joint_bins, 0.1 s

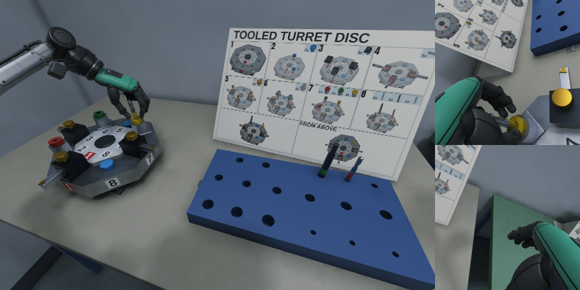R joints 108 87 -49 118 84 -112 48, 372 -401 306, 0 1 -100, 90 -43 0, 96, tips 15 -12 123, 21 106 124, 4 106 125, -13 107 122, -28 104 102. L joints 94 71 -72 71 116 -82 -61, 542 422 113, 3 0 -100, -49 87 -1, 23, tips 15 -27 124, 24 -65 126, 6 -65 125, -10 -40 62, -21 -39 57. Torso joints 222. Base. Head 17 32. Camera 152 26 388, 72 25 -64, 29 -96 -4

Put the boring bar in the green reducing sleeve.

128 128 128 128 128 128 128 255 128 128 128 128 128 128 128 128 128 128 128 128 128 128 128 128 128 128 128 128 128 128 62 128 128 128 128 128 128 128 128 128 128 128 129 128 128 129 128 128 128 128 128 128
